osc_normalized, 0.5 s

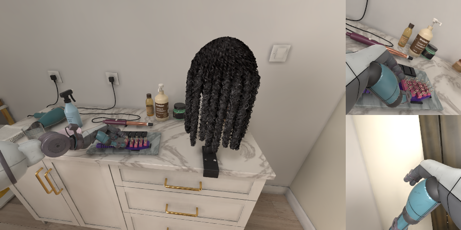R 437 -559 554, 80 -12 -58, 17 -89 42, 119, tips 21 -14 152, 30 130 154, 6 130 155. L 779 292 52, 19 -83 -52, -98 -21 -1, 19, tips 22 -31 153, 22 -85 155, 9 -56 79. Base. Head 6 29. Camera 262 9 482, 87 9 -48, 10 -100 0

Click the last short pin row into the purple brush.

[0.000, 0.000, 0.000, 0.000, 0.000, 0.000, -1.00, 0.000, 0.000, 0.000, 0.000, 0.000, 0.000, 0.000, 0.000, 0.000, 0.012, -0.017, -0.006, -0.024, -0.001, -0.005, 0.93, 0.000, 0.000, 0.000, 0.000, 0.000, 0.000, 0.000, 0.000, 0.000, 0.000, 0.000, 0.000, 0.000, 0.000]
